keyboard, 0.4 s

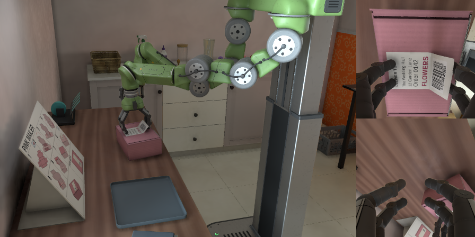R -229 520 1571, -30 94 -15, 91 24 -35, 30, tips 18 -23 146, 18 23 146, -18 23 147, -18 -23 147. L -182 581 1381, 6 100 2, 92 -6 38, 84, tips 19 59 142, 18 -41 146, -18 -42 147, -18 56 143. Base. Camera 1475, 1 36 93, 100 -2 0

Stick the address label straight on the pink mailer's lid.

R> d1 r1 L> d8 f1 w3 i1 l2 z31 thumb 0 -9 6 index 0 -16 -2 middle 0 -10 0 ring 0 -3 4
